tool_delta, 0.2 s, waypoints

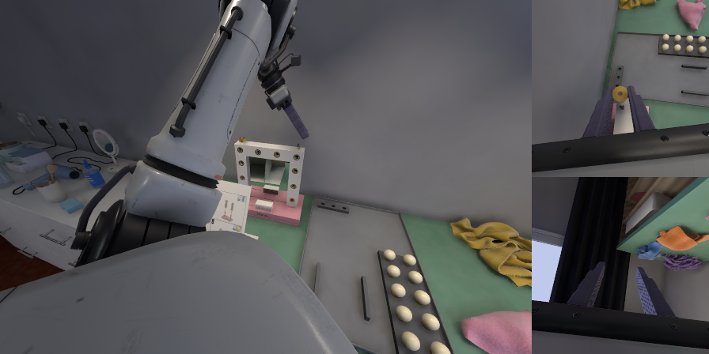R 545 333 -177, 87 50 -2, 2 0 100, 56. L 128 213 603, 57 82 -4, -7 0 -100, 27. Base. Head 65 33. Camera 567, 0 55 84, 100 0 0

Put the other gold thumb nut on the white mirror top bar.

R500500500 L481495499498500505474 B500500500 E499500
